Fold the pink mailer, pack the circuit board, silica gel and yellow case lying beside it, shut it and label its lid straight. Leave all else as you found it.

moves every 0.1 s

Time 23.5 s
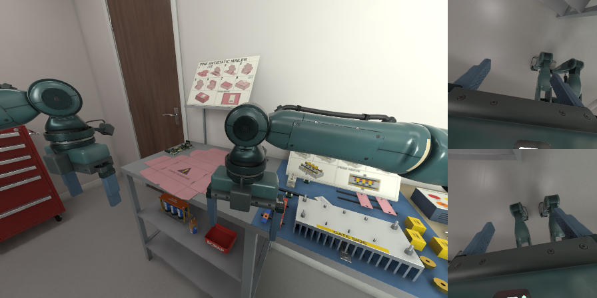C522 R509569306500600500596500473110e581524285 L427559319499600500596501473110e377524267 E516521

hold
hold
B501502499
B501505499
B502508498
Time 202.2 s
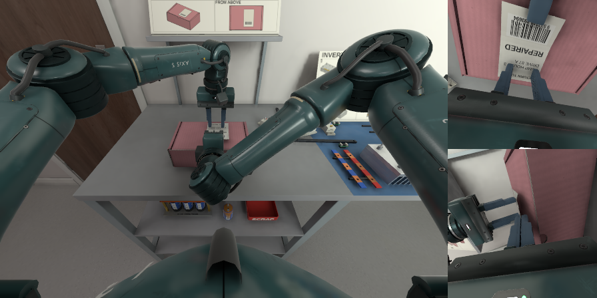C543 R494575342500527596500596473000e554518307 L494577361500600504400500499034e440522308 E500542

L500506500
hold
R500500500 L500504500
hold
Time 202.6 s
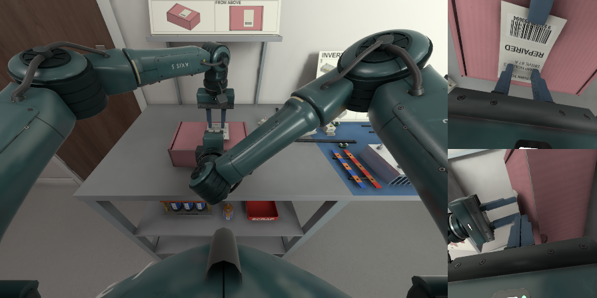C543 R494575342500527596500596473000e554518307 L494577361500600504400500499034e440522308 E500542

hold
hold
R500498499500500500512
R500496497499500500514e500493498
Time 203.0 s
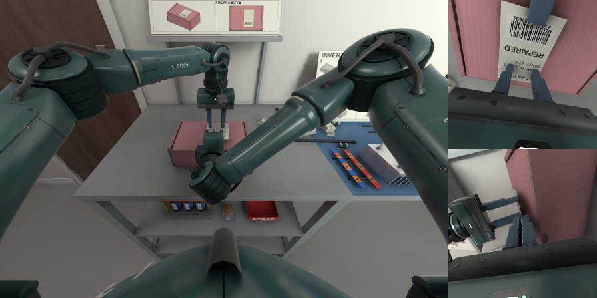C543 R494574342500527596500596473009e554518307 L494577361500600504400500499034e440522308 E500542

R502494484497500500500e497482494
R505492474494500500504e499478492 L500502499
R514490479490500500500e518479492 L500498495
R525489491486500500503 L500493490
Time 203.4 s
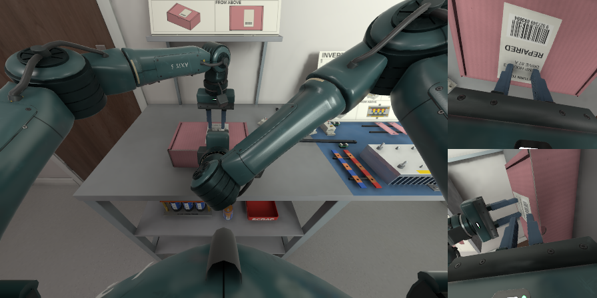C543 R497571334499535593501593465017e556510304 L494577361500600504400500499034e439522308 E500542

R537488500485500500500 L500493485
R544488505485500500505 L499499483
R546489508484500500500 L500507488
R545490509484500500505 L500510496
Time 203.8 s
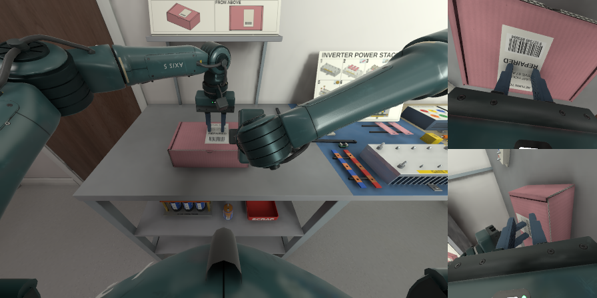C543 R517566336499558581501581442029e583505297 L494577354500600504400500499034e435520307 E500542

R545491510485500500500 L500508500
R545492512485500500505e549503469 L499503500
R547492514485500500500e543505468 L500498496
R548492515485500500505 L500494490
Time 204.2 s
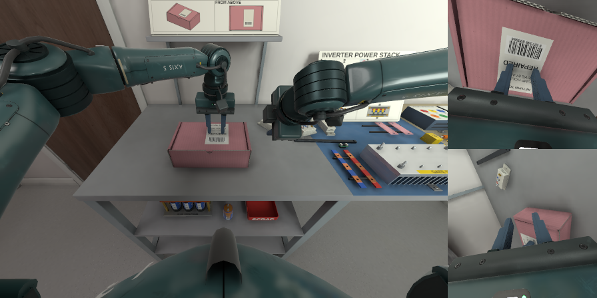C543 R536562341499575566501566425039e605507284 L494577353500600504400500499034e434520307 E500542

R550492516485500500500 L500494485
R547493517486500499500 L500499484
R529497511491500499500 L500506489e494497498
R510499504 L499510496
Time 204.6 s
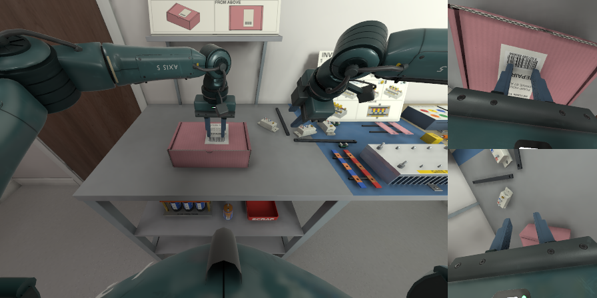C543 R551560347499585553500553415040e615511276 L494578348500600504400500499034e431518306 E500542

R501500500 L499507499
hold
L500499495
L500494490
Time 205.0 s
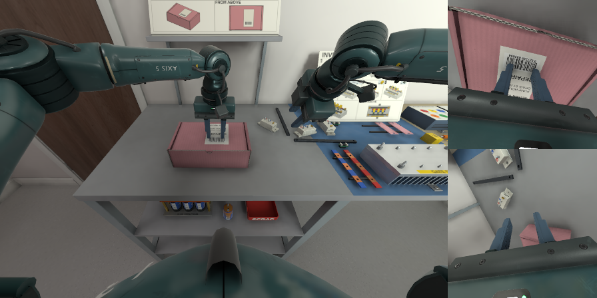C543 R552560347499585553501553415040e615511276 L494577346500600504400500499034e430518306 E500542

L500495485
L500499484
L500506489
L500510496
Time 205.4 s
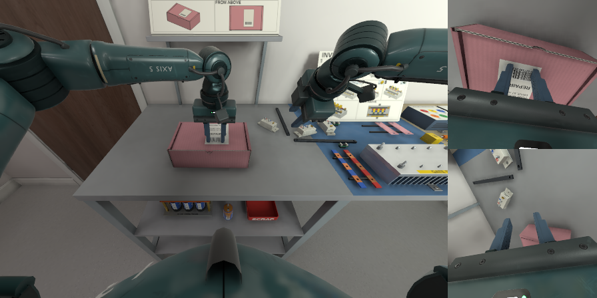C543 R552560347500585553501553415040e615511277 L494578341500600504400500499034e428517305 E500542

L500508499
L500503500
L500493500
L499482500
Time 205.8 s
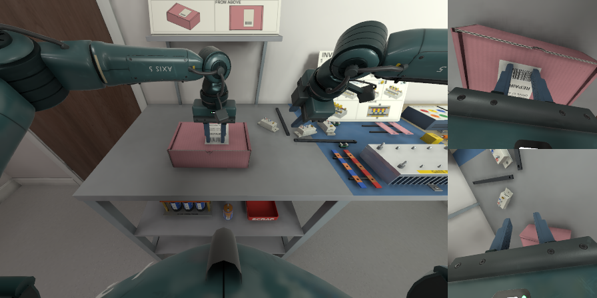C543 R552560347500585553501553415040e615511276 L494576341500600504400500499034e428517305 E500542

L495475500
L489477500500500500503
L478479500
L467481500
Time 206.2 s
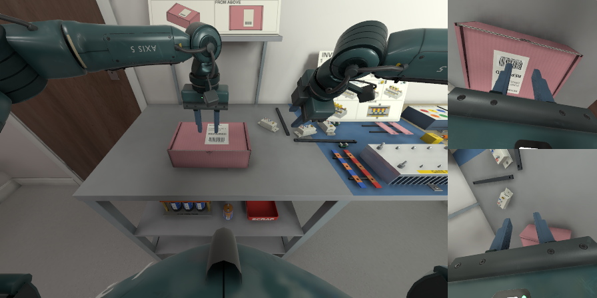C543 R552560347500585553501553415040e615511276 L487566341500600504400500499037e424513302 E500542

L456482500499500500500
L446484500
L436486500
L427488500500500500503e451502471
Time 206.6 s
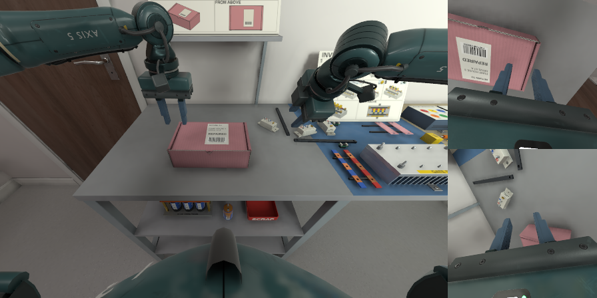C543 R552560347499585553501553415040e615511276 L463560341500600504400500500037e407512295 E500542

L418491500e450506466
L417493499499500500500e455510466
L447497499
L481500500
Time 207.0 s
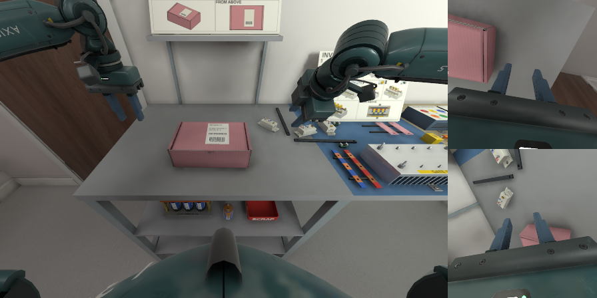C543 R552560347500585553501553415040e615511277 L436557341501600504400501500040e389515282 E500542

hold
hold
hold
hold
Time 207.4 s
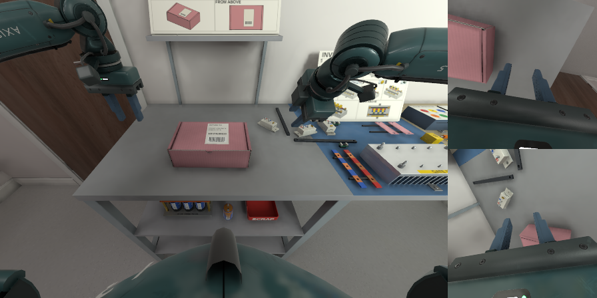C543 R552560347500585553501553415040e615511276 L436557341500600503400500500040e389515282 E500542

hold
hold
hold
hold
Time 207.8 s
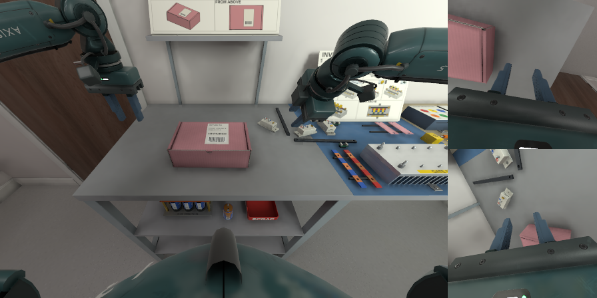C543 R552560347500585553501553415040e615511276 L436557341500600503400500499040e389515282 E500542

hold
hold
hold
hold
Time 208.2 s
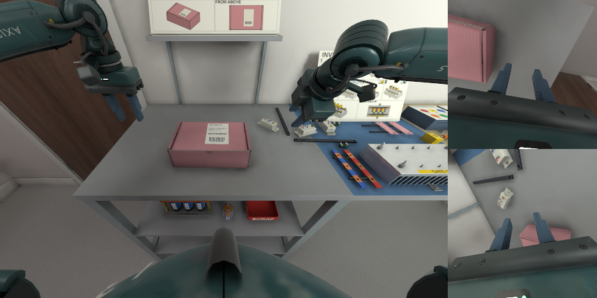C543 R552560347500585553501553415040e615511276 L436557341500600503400500499040e389515282 E500542

done
